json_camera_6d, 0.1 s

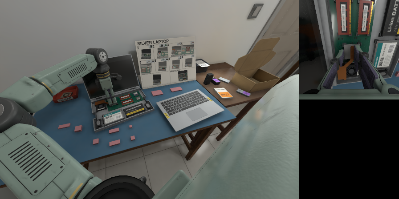R -225 0 628, 6 80 60, 43 52 -74, 26. Base. Head -38 44. Camera 463, 0 -72 -69
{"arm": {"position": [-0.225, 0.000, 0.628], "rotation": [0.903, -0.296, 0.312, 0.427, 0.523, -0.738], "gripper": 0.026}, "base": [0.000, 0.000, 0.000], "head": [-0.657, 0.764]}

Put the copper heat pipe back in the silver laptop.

{"arm": {"position": [-0.225, 0.001, 0.629], "rotation": [0.903, -0.294, 0.314, 0.427, 0.520, -0.740], "gripper": 0.020}, "base": [0.000, 0.000, 0.000], "head": [-0.657, 0.764]}
